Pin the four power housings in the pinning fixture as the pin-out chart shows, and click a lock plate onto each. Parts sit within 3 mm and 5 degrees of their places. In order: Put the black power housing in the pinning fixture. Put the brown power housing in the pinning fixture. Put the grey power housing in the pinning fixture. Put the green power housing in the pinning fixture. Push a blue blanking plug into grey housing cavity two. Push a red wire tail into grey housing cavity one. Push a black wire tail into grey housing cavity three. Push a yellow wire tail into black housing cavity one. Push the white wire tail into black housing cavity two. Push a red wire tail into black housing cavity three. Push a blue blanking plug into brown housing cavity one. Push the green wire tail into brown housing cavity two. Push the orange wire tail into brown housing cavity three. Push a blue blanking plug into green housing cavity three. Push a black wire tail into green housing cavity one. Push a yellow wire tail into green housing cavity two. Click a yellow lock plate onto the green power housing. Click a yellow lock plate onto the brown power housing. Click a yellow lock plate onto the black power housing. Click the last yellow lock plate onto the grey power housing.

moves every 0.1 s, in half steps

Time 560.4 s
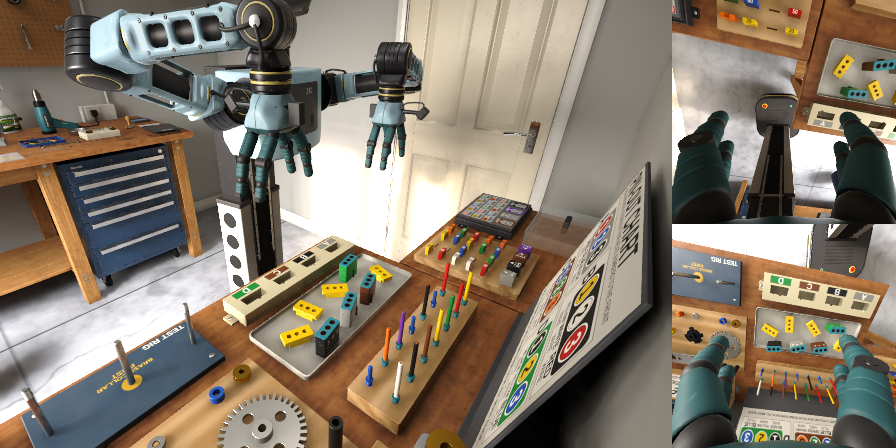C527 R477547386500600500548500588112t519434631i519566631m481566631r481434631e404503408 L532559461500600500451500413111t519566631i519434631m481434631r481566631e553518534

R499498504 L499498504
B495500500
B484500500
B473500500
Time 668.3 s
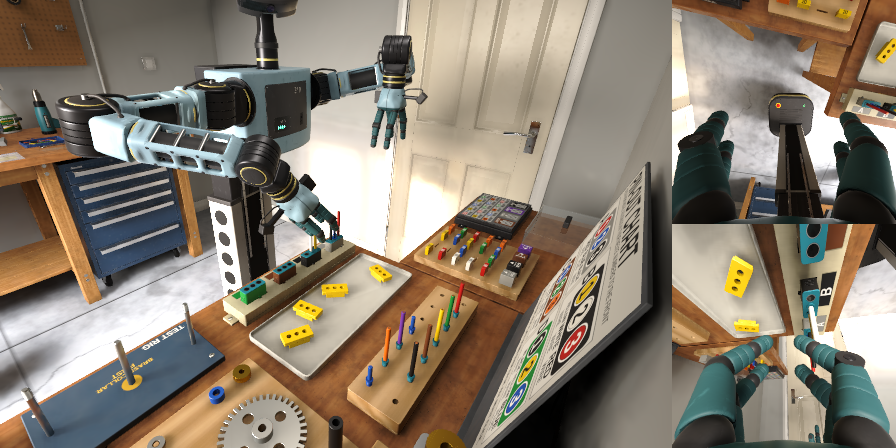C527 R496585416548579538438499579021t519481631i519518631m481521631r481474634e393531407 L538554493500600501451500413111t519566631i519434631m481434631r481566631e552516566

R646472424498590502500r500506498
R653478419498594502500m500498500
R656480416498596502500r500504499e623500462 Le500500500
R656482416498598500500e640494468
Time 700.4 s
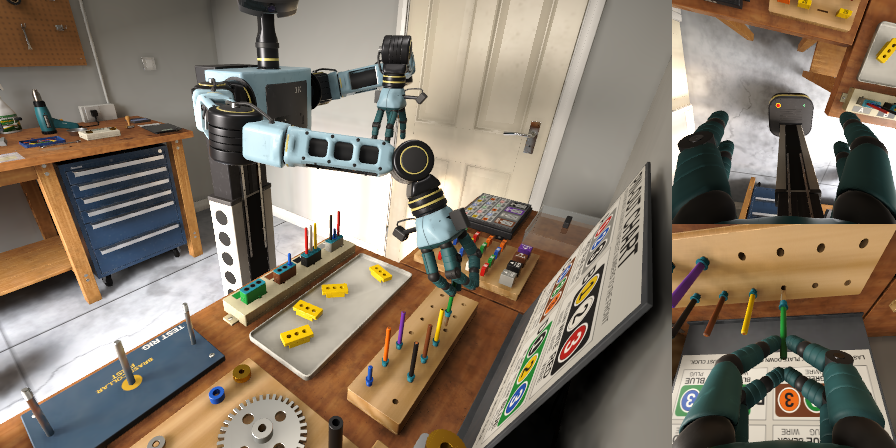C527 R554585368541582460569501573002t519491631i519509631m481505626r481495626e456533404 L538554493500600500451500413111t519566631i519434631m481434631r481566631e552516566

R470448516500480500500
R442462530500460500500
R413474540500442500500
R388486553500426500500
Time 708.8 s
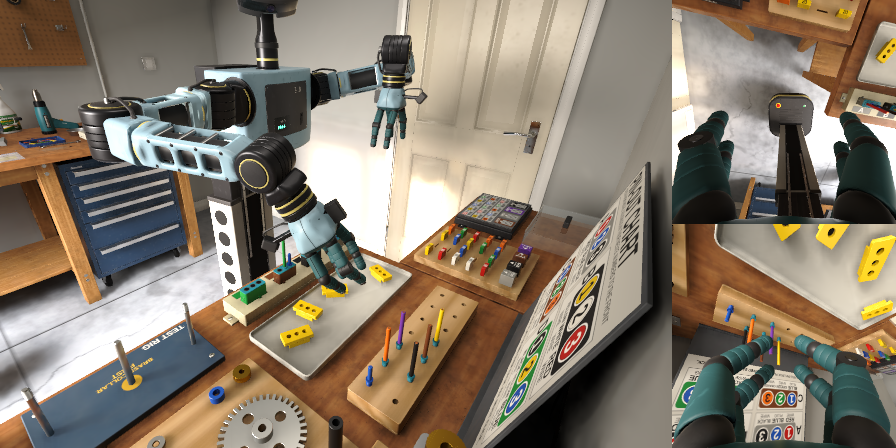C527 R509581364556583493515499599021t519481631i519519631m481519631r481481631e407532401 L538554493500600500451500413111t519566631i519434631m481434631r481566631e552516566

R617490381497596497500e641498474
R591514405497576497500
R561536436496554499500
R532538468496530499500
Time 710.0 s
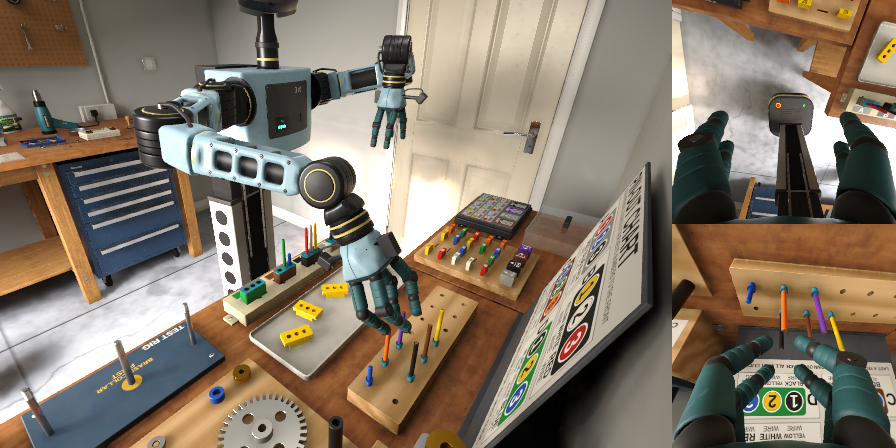C527 R524587348548582469555500584021t519481631i519519631m481519631r481481631e429533398 L538554493500600500452500413111t519566631i519434631m481434631r481566631e552516566

R499544506
R499548506
R499536504
hold
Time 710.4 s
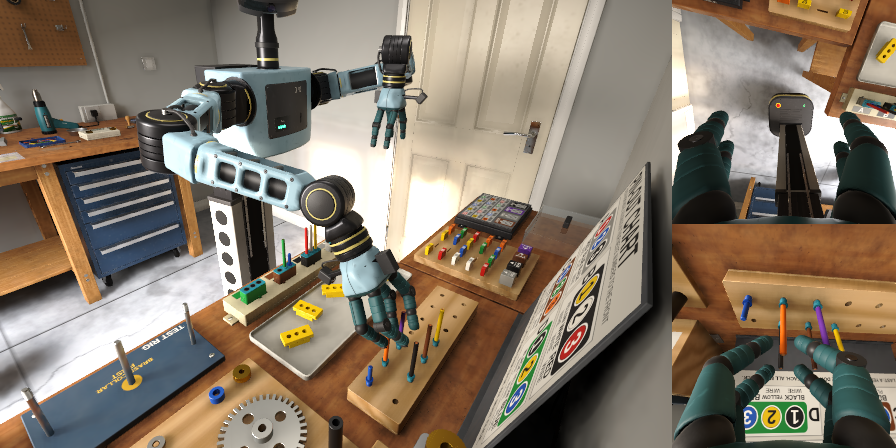C527 R525593348548582468556500583021t519481631i519519631m481519631r481481631e429535398 L538554493500600500451500413111t519566631i519434631m481434631r481566631e552516566

hold
hold
hold
Rt500507500i500492500m500492500r500508500
Rt500511500i500489500m500475489r500525489
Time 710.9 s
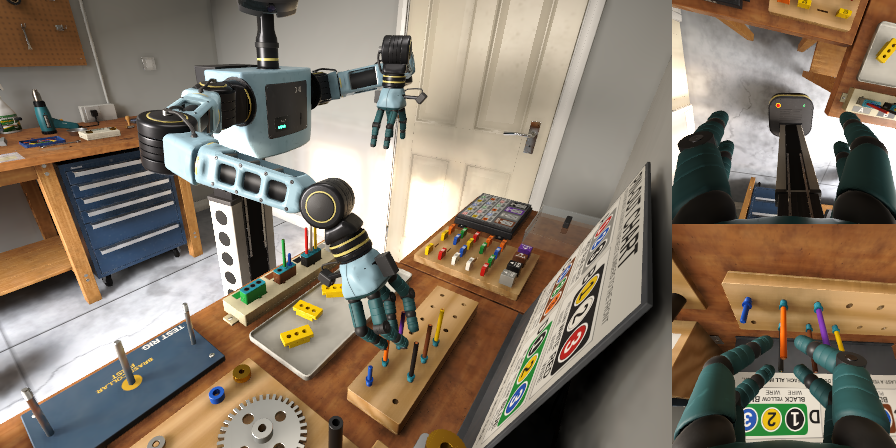C527 R524594348548582468556500583019t519483631i519518631m481518631r481483631e430535398 L538554493500600500451500413111t519566631i519434631m481434631r481566631e552516566

Rm500475489r500525489
Rt500505500m500480489r500520489
Rt500503500i500496500m500484489r500516489
Rt500504500i500494499
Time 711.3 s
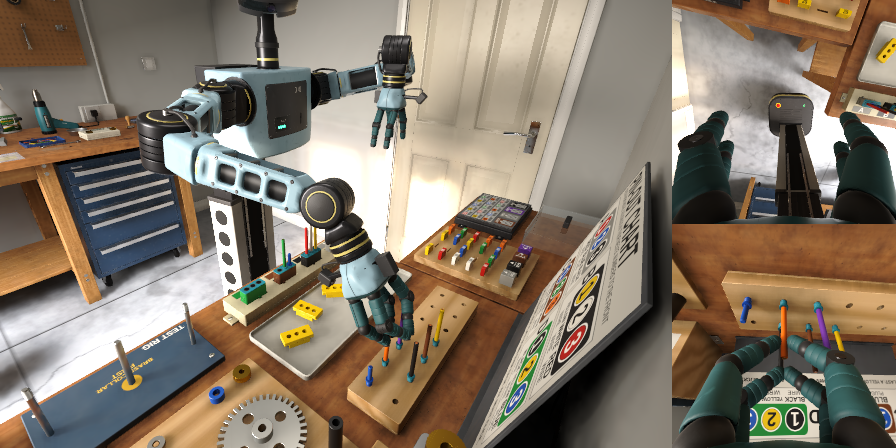C527 R524594348548582468556500583004t519490632i519511632m481505627r481495627e430535398 L538554493500600500451500413111t519566631i519434631m481434631r481566631e552516566

Rt500506499i500492498m500484489r500516489
Rt500507498i500490497m500483488r500516488
Rt500507496i500488495
Rt500507495i500487494m500483488r500517488
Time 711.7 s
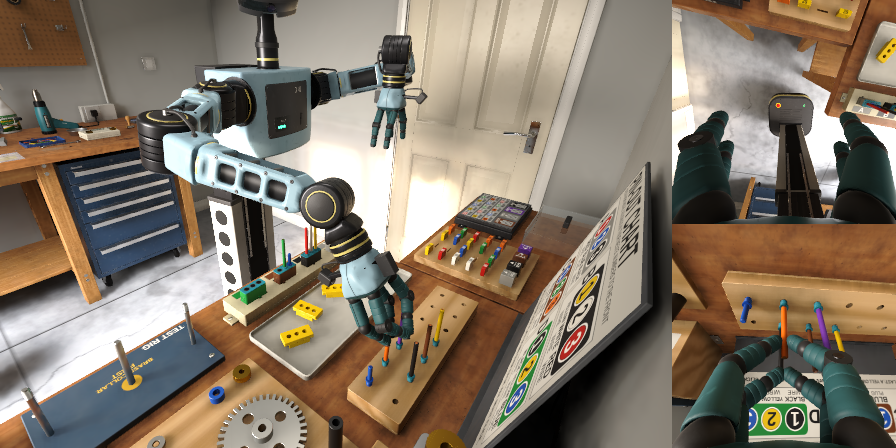C527 R524594348548582468556500583002t519492632i519510632m481505626r481495626e430535398 L538554493500600500451500413111t519566631i519434631m481434631r481566631e552516566

hold
hold
hold
hold
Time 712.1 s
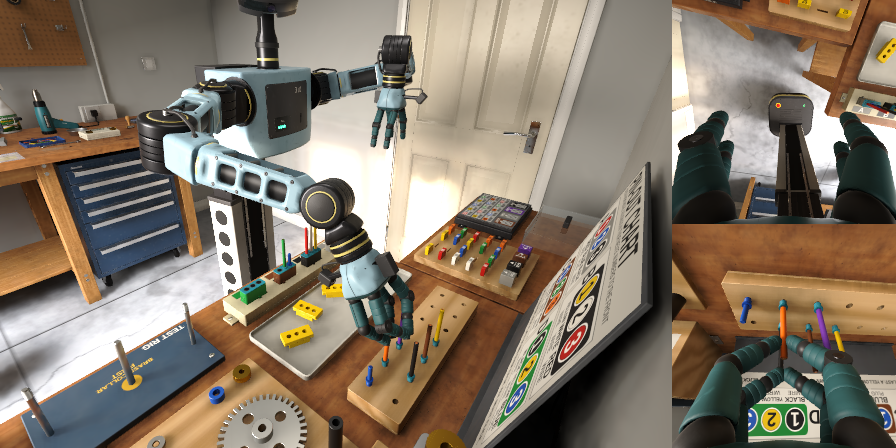C527 R525594348548582468556500583002t519491631i519509632m481505625r481495626e430535398 L538554493500600500451500413111t519566631i519434631m481434631r481566631e552516566

R499486504
R499476504
R499460504
R498450502
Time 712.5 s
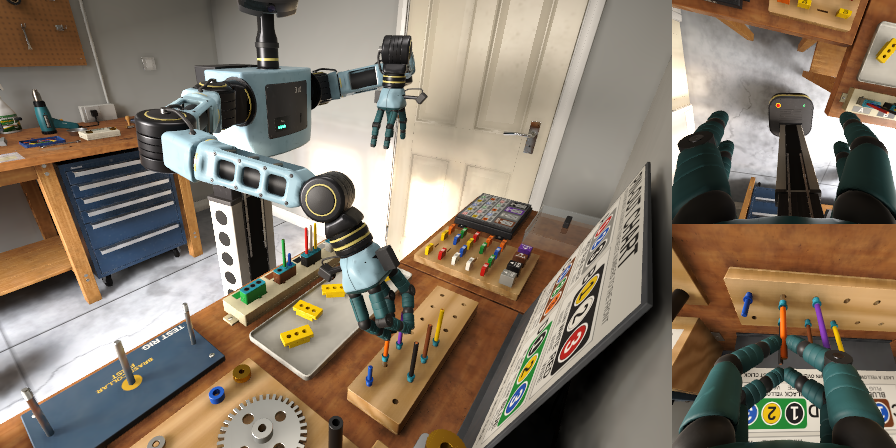C527 R525591348548582468556500583002t519491630i519509632m481505625r481495626e429535398 L538554493500600500451500413111t519566631i519434631m481434631r481566631e552516566

R498440502
R497434505500498500500
R490438516500490500500
R479448530500476500500
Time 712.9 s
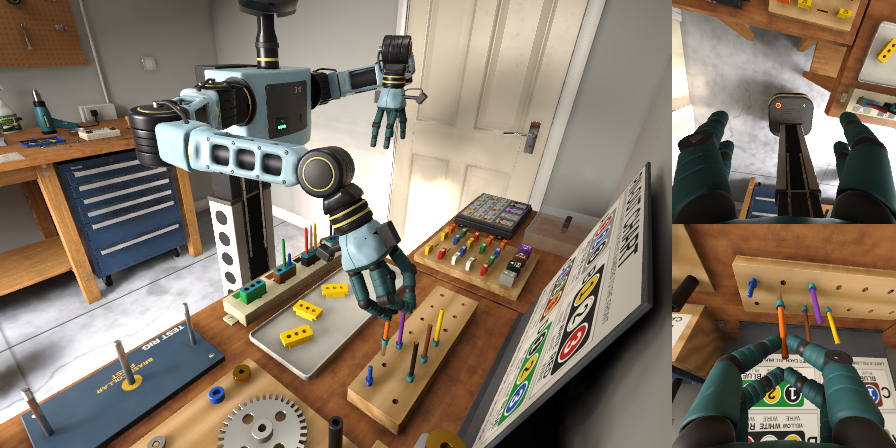C527 R524581349548582469553500584002t519491630i519509632m481505625r481495626e428532398 L538554493500600500451500413111t519566631i519434631m481434631r481566631e552516566

R458462552500456500500
R441474573500438500500
R422484593500422500500
R413488606500412498500
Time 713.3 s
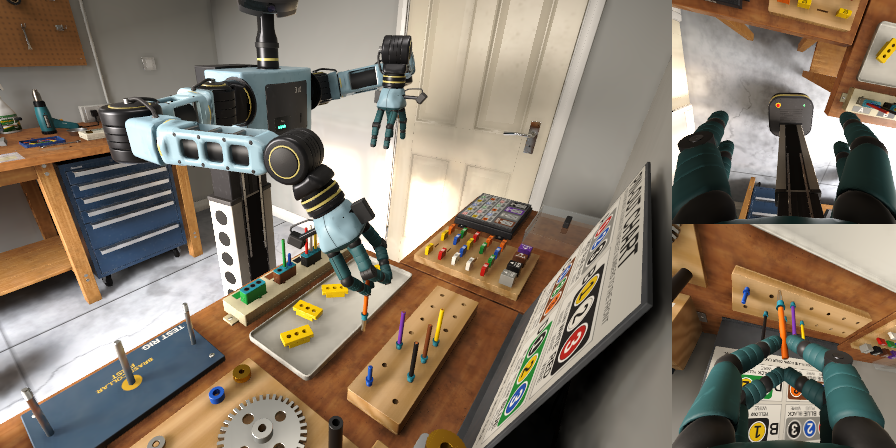C527 R515577360555582485524501597002t519491630i519509632m481505625r481495626e416532399 L538554493500600500451500413111t519566631i519434631m481434631r481566631e552516566

R407492613500404500500
R404490616502402500500
R404492618502400500500
R402492617502400500500
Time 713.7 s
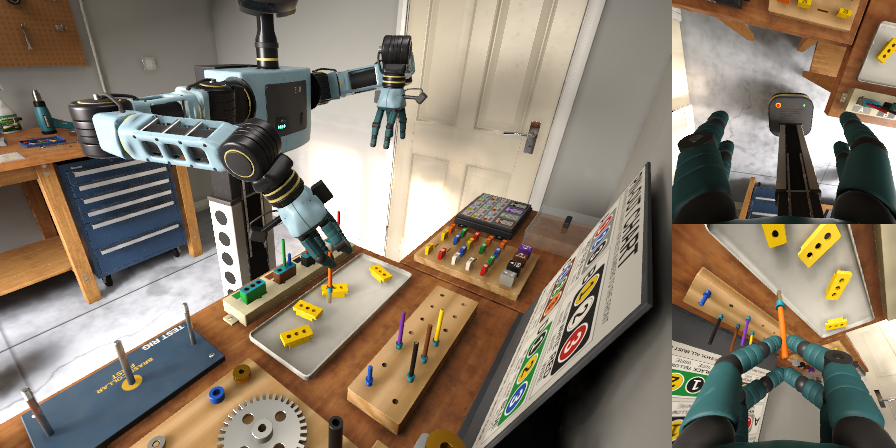C527 R500576378555582514474501596002t519491630i519509632m481505625r481495626e402531403 L538554493500600500451500413111t519566631i519434631m481434631r481566631e552516566

R402492617502400498500
R398492617502402500500
R396496616504418501500e449502528 Le500502498
R399500613502436500500
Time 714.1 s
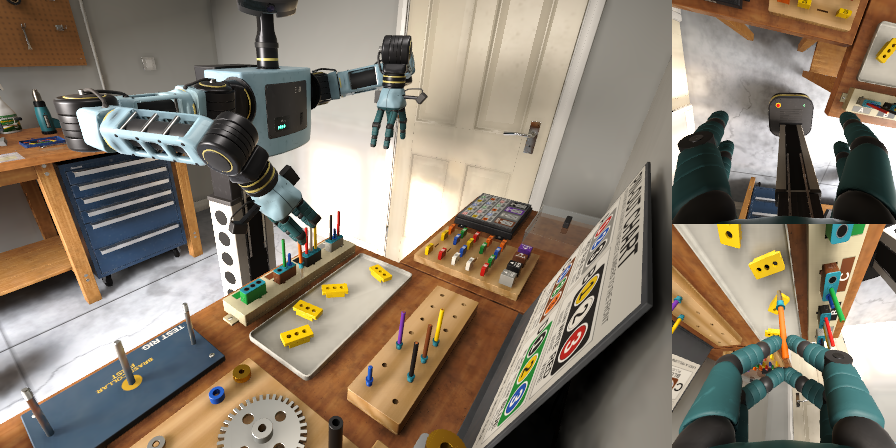C527 R485575396542582538432501573002t519491630i519509632m481505625r481495626e393530407 L538554493500600501451500413111t519566631i519434631m481434631r481566631e552516566

R413512597502460500500
R432522577
R457520548
R478514526
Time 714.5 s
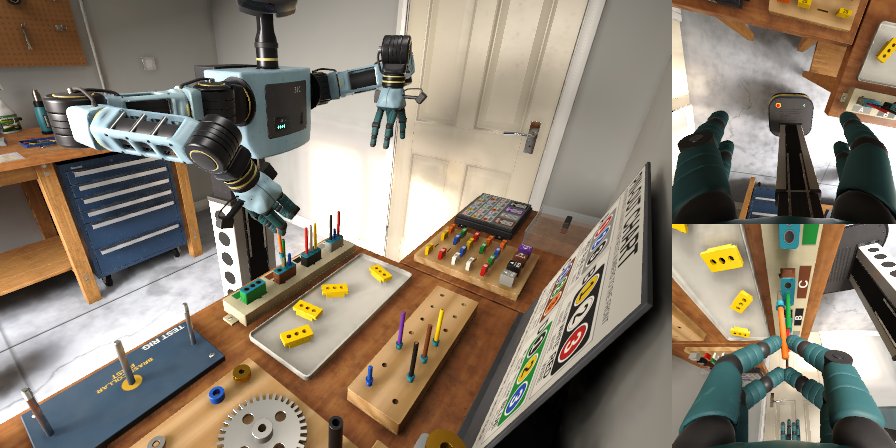C527 R474578407537582544423501564002t519491630i519509632m481505625r481495626e384530414 L538554493500600500451500413111t519566631i519434631m481434631r481566631e552516566

hold
hold
hold
hold
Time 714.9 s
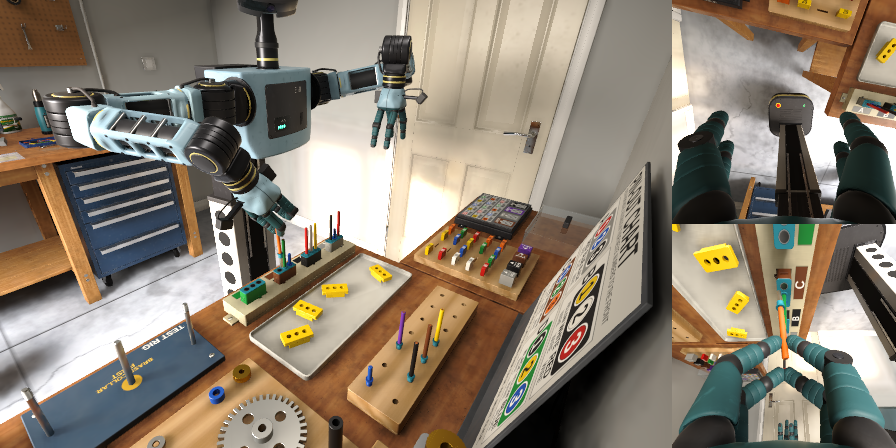C527 R474579408537582544423500563002t519491630i519509632m481505625r481495626e383530414 L538554493500600501451500413111t519566631i519434631m481434631r481566631e552516566

R499498504502500500500
R500504502503500505500
R500508500507500508500
R498512500508500510500
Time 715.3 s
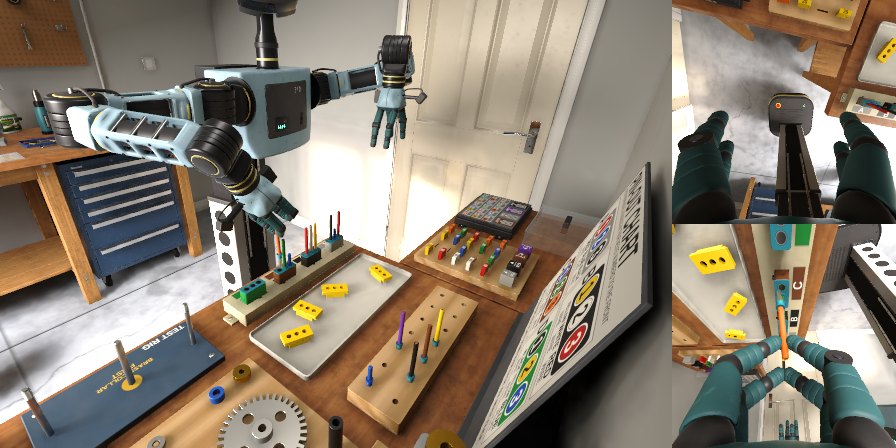C527 R474580408535582546423497563002t519491630i519509632m481505625r481495626e384530414 L538554493500600500451500413111t519566631i519434631m481434631r481566631e552516566

R498514500507500508500
R498514502
R499514504
R499514504
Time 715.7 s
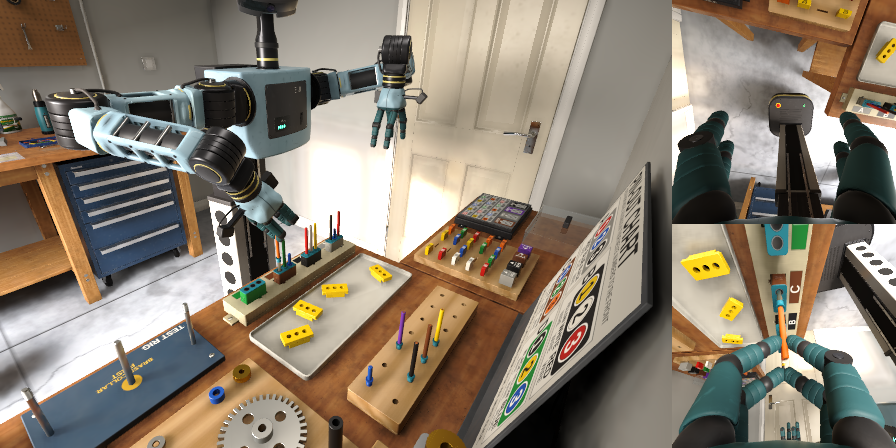C527 R473582408532581548423493563002t519491630i519509632m481505625r481495626e386530412 L538554493500600500451500413111t519566631i519434631m481434631r481566631e552516566

R499514504
R500514502
R500514502
R500514502
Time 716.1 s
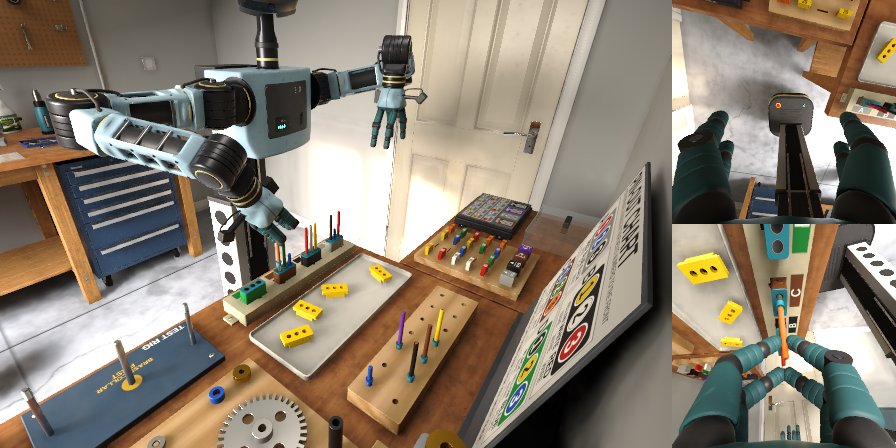C527 R474585408532581548423493563002t519491630i519509632m481505625r481495626e386530412 L538554493500600500451500413111t519566631i519434631m481434631r481566631e552516566

R499514504
R499514504
R499514504
R498514502
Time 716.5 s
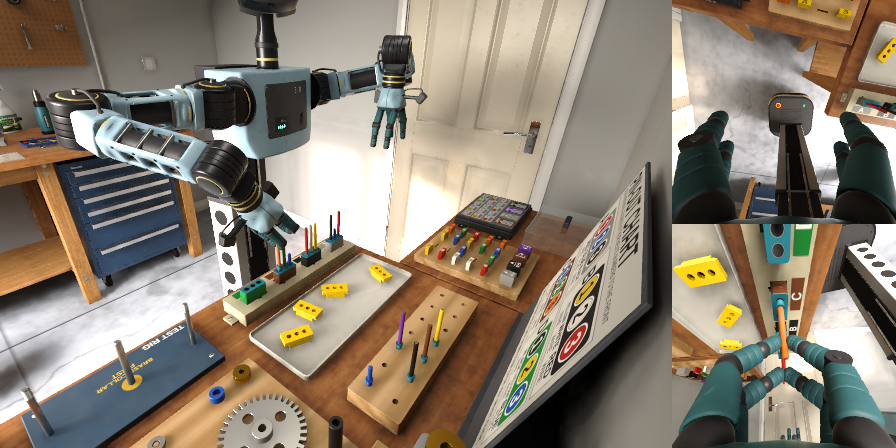C527 R474587408533581548423493563002t519491630i519509632m481505625r481495626e386530412 L538554493500600500451500413111t519566631i519434631m481434631r481566631e552516566

R498512502
hold
hold
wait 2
Rt500492500i500507500m500483487r500518487
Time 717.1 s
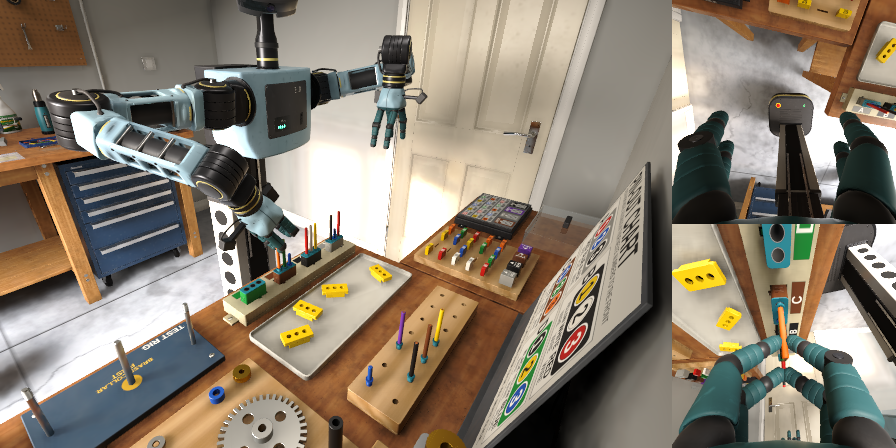C527 R473588408532581548423493563002t519491630i519509632m481505625r481495626e386530412 L538554493500600500451500413111t519566631i519434631m481434631r481566631e552516566

Rt500487500i500513500
Rt500483499i500514499m500482487
Rt500493500i500509500m500482487
Rt500502501i500500499m500481487r500518487
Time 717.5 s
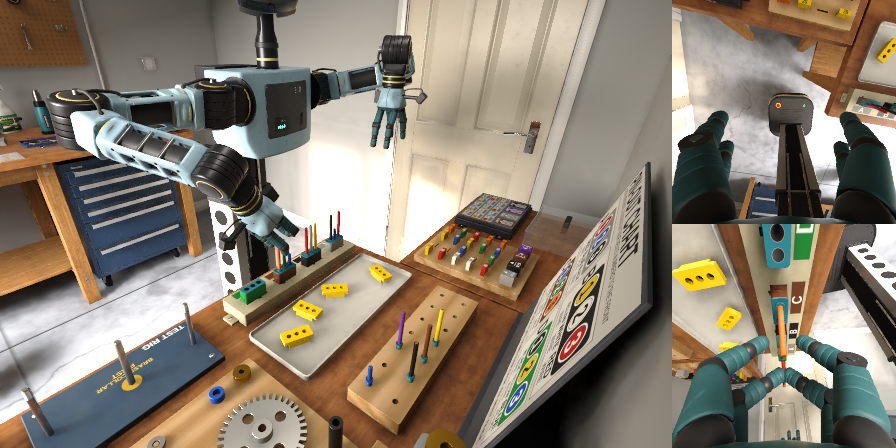C527 R473588408532581548423493563029t519476630i519521631m481505625r481495625e386530412 L538554493500600500451500413111t519566631i519434631m481434631r481566631e552516566

Rt500507501i500496500
hold
Ri500497500r500518487
hold
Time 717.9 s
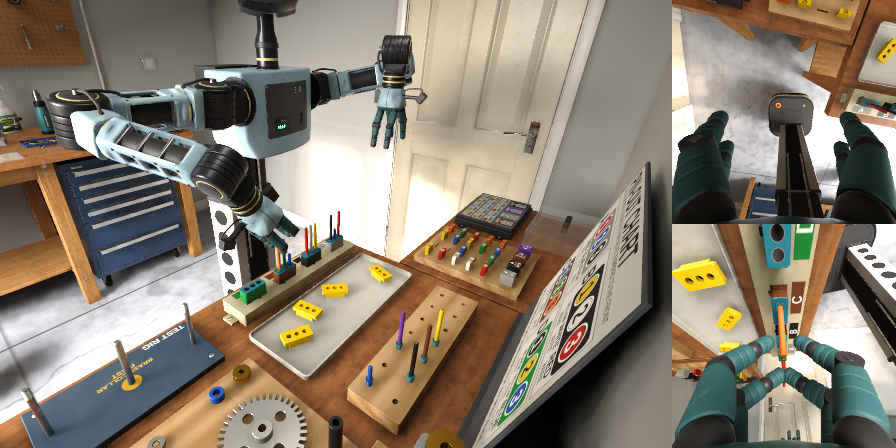C527 R473588408532581548423493563018t519483631i519517631m481505625r481495625e386530412 L538554493500600500451500413111t519566631i519434631m481434631r481566631e552516566

hold
R488498489
R477496476r500518487
R472498471
R475500476
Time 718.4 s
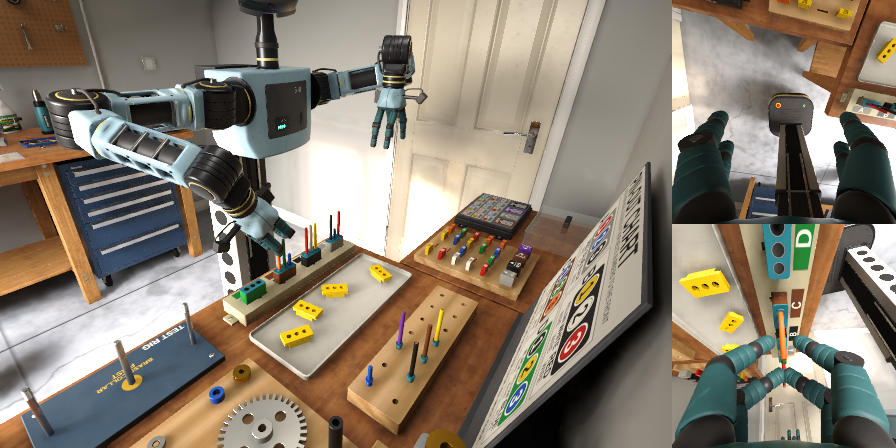C527 R471588405533581548423493563018t519483631i519517631m481505625r481495624e386530412 L538554493500600500451500413111t519566631i519434631m481434631r481566631e552516566

R483504486
R491510494m500482486
R496516499
R498520502
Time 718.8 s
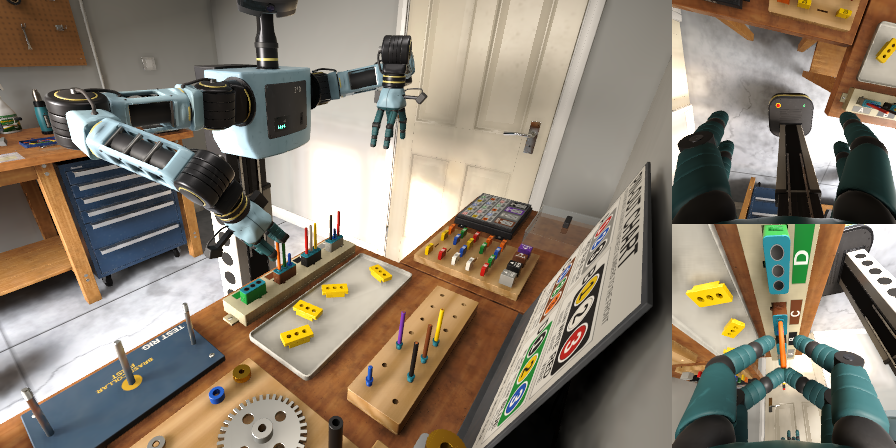C527 R469590403533581548423493563018t519483631i519517631m481505624r481495624e385529413 L538554493500600500451500413111t519566631i519434631m481434631r481566631e552516566

R500522502r500518487
R498524502m500481487
hold
hold
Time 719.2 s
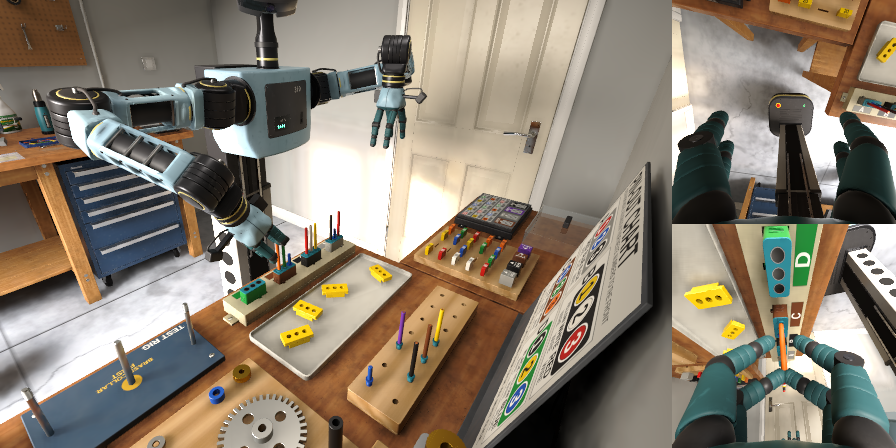C527 R469591403533581548423494563018t519483631i519517631m481505622r481495623e386529412 L538554494500600500451500413111t519566631i519434631m481434631r481566631e552516566

Rr500518488
R498518502
R498518502m500481488
Rm500480485
R498514500t500498500i500501500m500504505r500493506
R506490493497506503500m500516510r500485509
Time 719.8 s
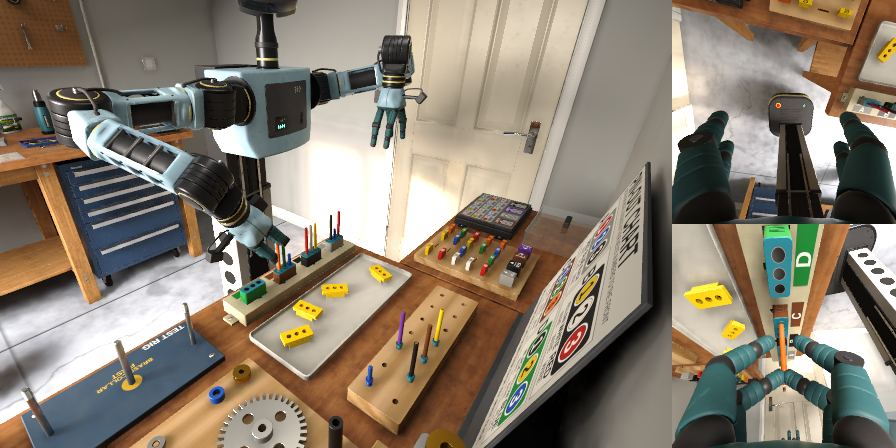C527 R469591403534581548423494563018t519483631i519517631m481505622r481495622e386529412 L538554494500600500451500413111t519566631i519434631m481434631r481566631e552516566

R515464479497516503500m500518511r500484509
R542452450495538505500i500501500m500518509r500485507
R566446423493560505500m500506503r500494503
R586460400490576506500m500500499r500499500
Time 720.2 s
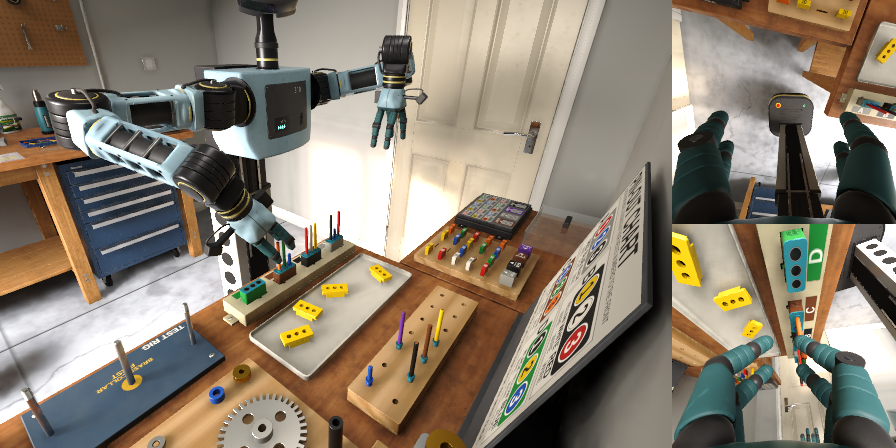C527 R474586396538583541434493575021t519481631i519518631m481523633r481479632e387529411 L538554492500600501451500413111t519566631i519434631m481434631r481566631e552516566

R597472388490586508500m500497499r500502499
R601482379490590508500m500497499
R602484373490594508500r500502500
R602486373492594508500
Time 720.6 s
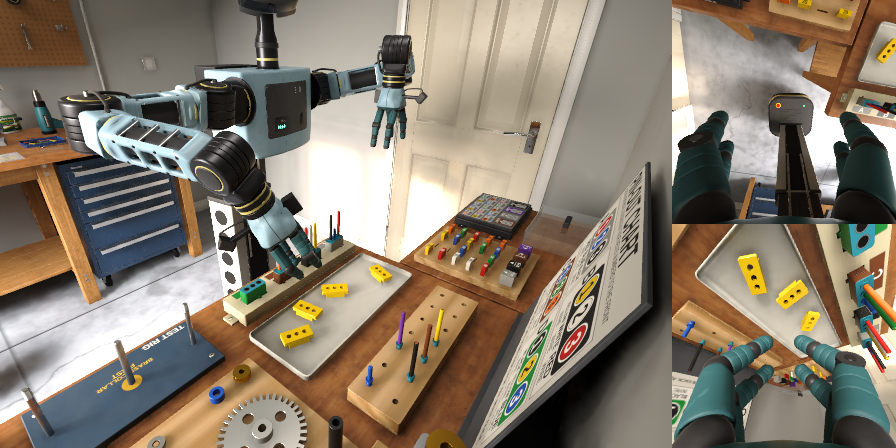C527 R489583377547586517474495596021t519481631i519518631m481520631r481480631e397530405 L538554493500600500451500413111t519566631i519434631m481434631r481566631e552516566

R602484373494594509500
R602484373493594511500m500499500e625504462 Le500500500
R602486373495594511500e642498470
R597488376495592511500
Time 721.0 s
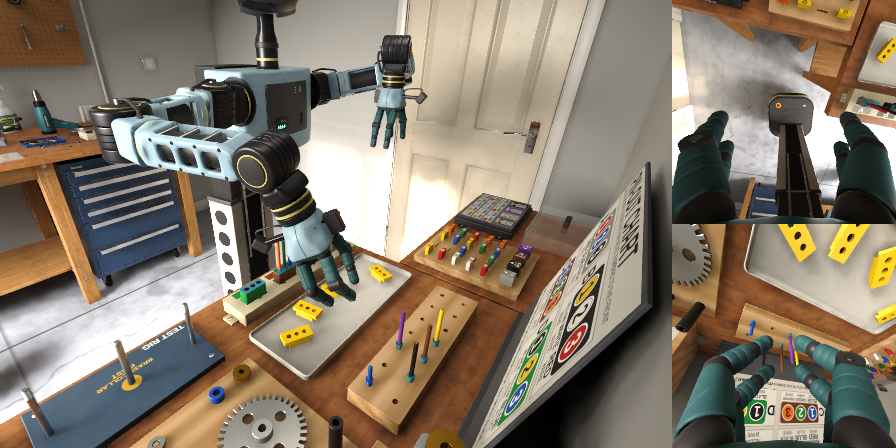C527 R505581356544589493523496597021t519481631i519518631m481519631r481481631e415532399 L538554493500600500451500413111t519566631i519434631m481434631r481566631e552516566

R587498386495586511500
R566518414496566507500
R541538446497544505500
R520538474
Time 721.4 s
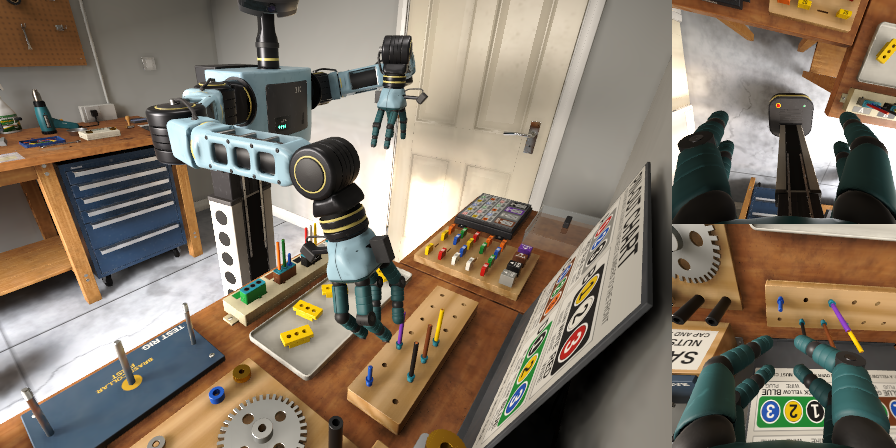C527 R517583340533592477558499581021t519481631i519518631m481518631r481482631e436532399 L538554493500600500451500413111t519566631i519434631m481434631r481566631e552516566

hold
hold
hold
hold
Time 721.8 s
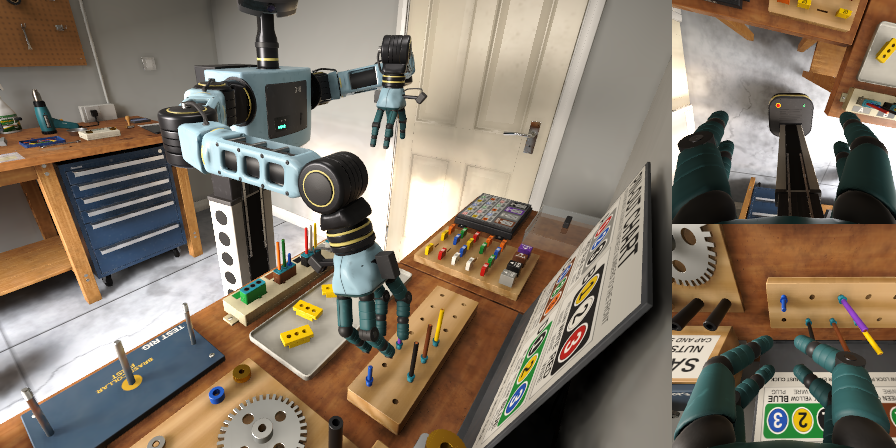C527 R518586338532591475562500579021t519481631i519518631m481518631r481482631e439533399 L538554493500600500451500413111t519566631i519434631m481434631r481566631e552516566

hold
hold
R497516505
R494536507500502500500
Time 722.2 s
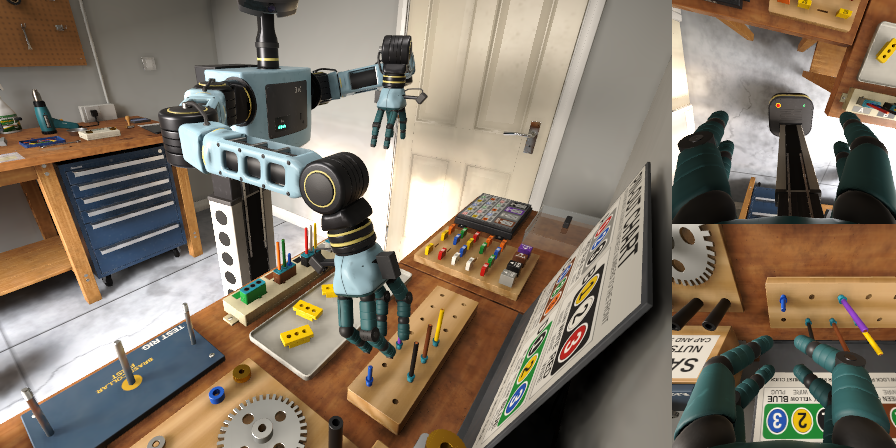C527 R518587338532591475562500579021t519481631i519518631m481518631r481482631e439533399 L538554493500600500451500413111t519566631i519434631m481434631r481566631e552516566

R494566507
R497584505
R497584503
R499572504
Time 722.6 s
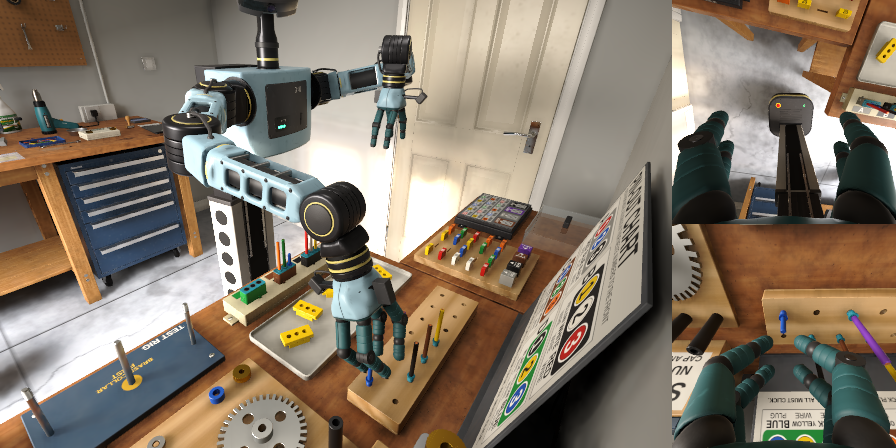C527 R518598339532592475562500578021t519481631i519518631m481518631r481482631e440537399 L538554493500600500451500413111t519566631i519434631m481434631r481566631e552516566

R497544503
R497522503
hold
hold
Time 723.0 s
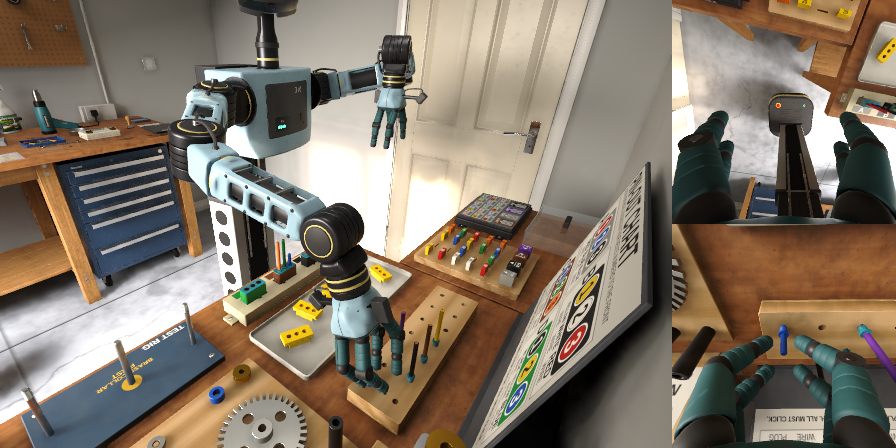C527 R517604339532591475562500578021t519481631i519518631m481518631r481482631e441539400 L538554493500600500451500413111t519566631i519434631m481434631r481566631e552516566

hold
Rt500507500i500493500m500492500r500508500
Rt500511500i500490500m500475489r500525489
Rm500475489r500525489
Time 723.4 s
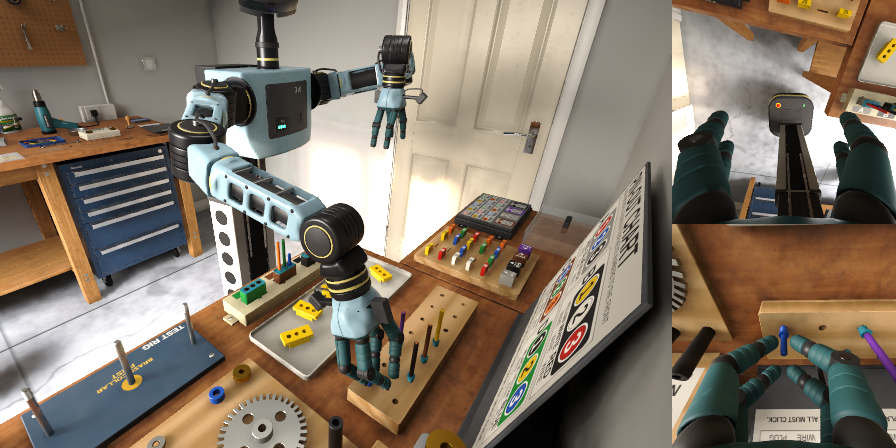C527 R517604339532591475562500578007t519489631i519512631m481506628r481494628e441539400 L538554493500600500451500413111t519566631i519434631m481434631r481566631e552516566

Rt500505500m500480489r500520489
Rt500503500i500496500m500484489r500516489
Rt500503500i500493499
Rt500505499i500491497m500484489r500516489
R499498504t500506498i500489496m500484488r500516488
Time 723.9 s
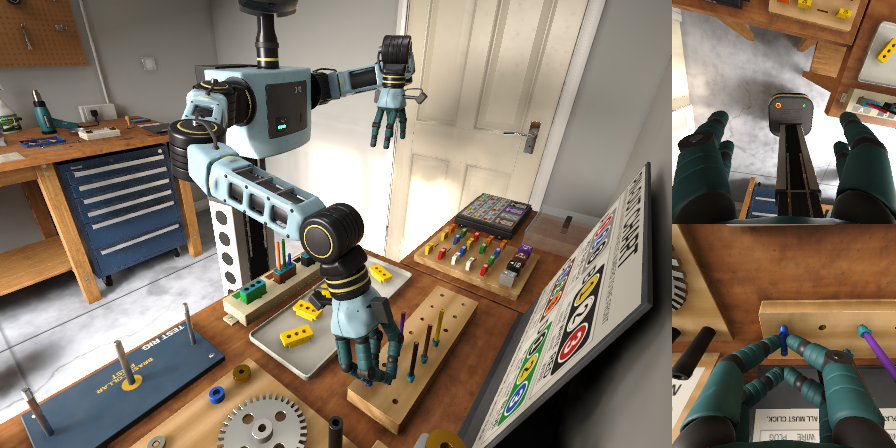C527 R517604339532591475562500578003t519491632i519510632m481505627r481495627e441539400 L538554493500600500451500413111t519566631i519434631m481434631r481566631e552516566

Rt500507497i500488494
Rt500507496i500487493m500483488r500517488
hold
hold
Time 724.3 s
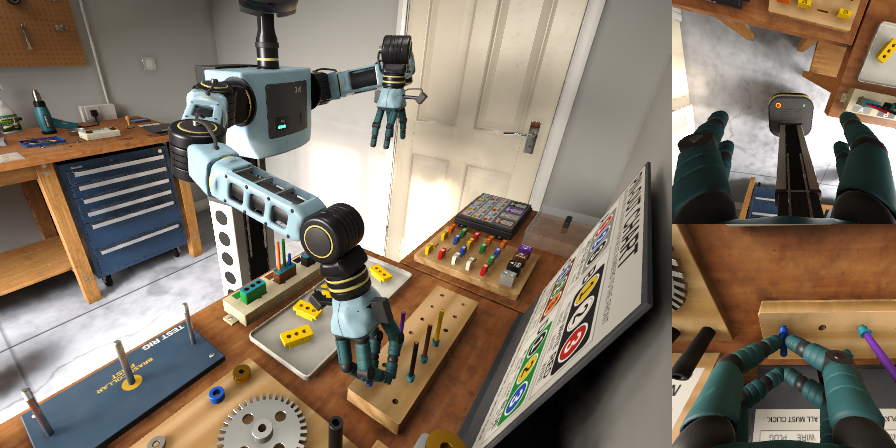C527 R517604339532591475562500578002t519491631i519509631m481505626r481495626e441539400 L538554493500600500451500413111t519566631i519434631m481434631r481566631e552516566

hold
hold
Rt500487500i500513500m500483488r500517488
Rt500479498i500513498
Rt500477497m500483487r500518487
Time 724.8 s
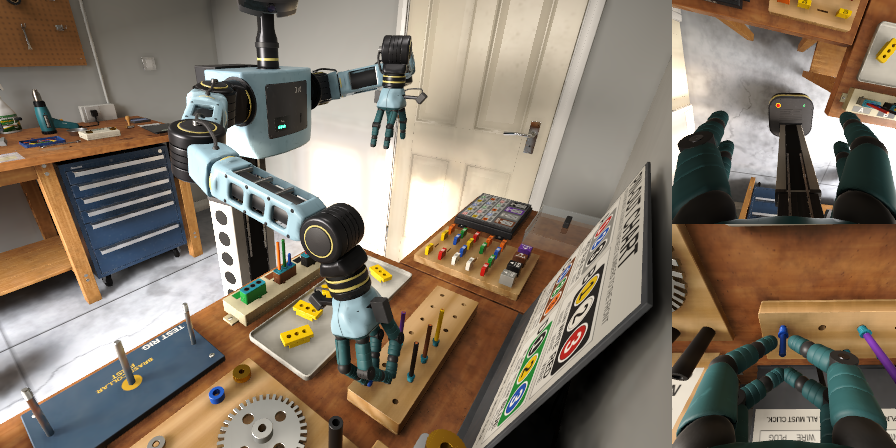C527 R517604339532591475562500578018t519481631i519515631m481505625r481495625e441539400 L538554493500600500451500413111t519566631i519434631m481434631r481566631e552516566

Rt500493500i500507500m500482487
Rt500506501i500501501r500518487
Rt500511502i500498502m500482487
Rt500508501i500497501
